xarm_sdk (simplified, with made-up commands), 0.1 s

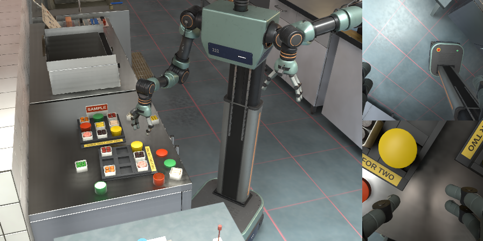R 422 -301 84, 11 -5 -99, -14 -99 3, 58, tips 0 -38 146, 12 37 147, -12 37 147. L 312 327 443, 0 0 -100, 0 -100 0, 126, tips 0 75 145, 12 -74 147, -12 -74 147. Base. Camera 1735 737 1226, -71 -44 -55, -53 84 2
right.set_servo_cartesian([421.7, -301.3, 84.3, 178.2, -6.7, -7.7])
right.set_gripper_position(390)
right.move_thumb(0.0, -38.1, 145.8)
right.move_index(11.5, 36.9, 146.7)
right.move_middle(-11.5, 36.9, 146.9)
left.set_servo_cartesian([312.2, 327.0, 442.9, 179.9, 0.0, 0.0])
left.set_gripper_position(850)
left.move_thumb(0.0, 75.1, 145.4)
left.move_index(11.5, -74.1, 146.5)
left.move_middle(-11.5, -74.1, 146.5)
base.move(0.0, 0.0, 0.0)

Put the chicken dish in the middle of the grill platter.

right.set_servo_cartesian([369.3, -320.1, 83.7, 177.8, -11.1, -14.1])
right.set_gripper_position(402)
right.move_thumb(0.0, -38.9, 145.8)
right.move_index(11.5, 37.9, 146.7)
right.move_middle(-11.5, 38.0, 146.9)
left.set_servo_cartesian([314.1, 326.7, 442.0, 180.0, 0.1, 0.0])
base.move(0.1, -0.1, 0.0)
